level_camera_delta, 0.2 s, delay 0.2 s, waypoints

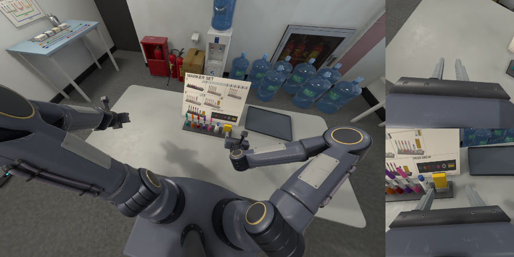R 238 629 375, 19 51 84, 97 1 -23, 73. L -375 556 433, -13 79 60, 98 0 21, 25. Base. Head 14 56. Camera 761, 0 83 56, 100 0 0

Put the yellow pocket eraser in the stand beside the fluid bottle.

R529461444475500506537 L500500500 B500500500 E499500
